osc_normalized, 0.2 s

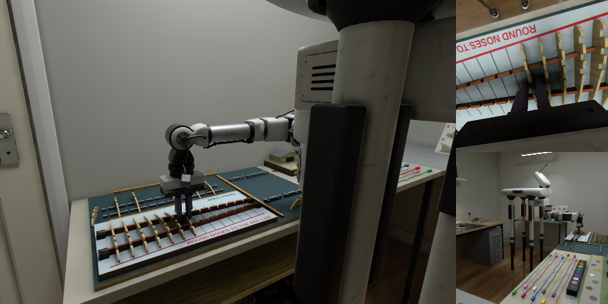R 596 134 54, -1 0 -100, 1 100 0, 16. Base. Camera -5 346 388, 84 -49 -24, -51 -86 0

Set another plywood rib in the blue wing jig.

[0.013, -0.011, 0.084, 0.000, 0.000, 0.000, 0.72, 0.000, 0.000, 0.000]
